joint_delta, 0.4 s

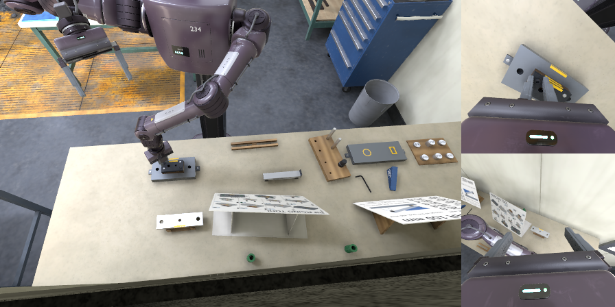R joints 130 66 -79 126 -71 19 -59, 450 -128 1477, 57 49 -65, 69 -72 6, 110. L joints 76 -17 -121 61 -60 0 -145, 399 -124 920, 0 0 -100, -68 73 0, 19. Torso joints 923. Base. Camera 836 254 1922, -47 -6 -88, -16 99 2

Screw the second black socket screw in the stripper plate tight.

L444525589476443415836500 B500500500
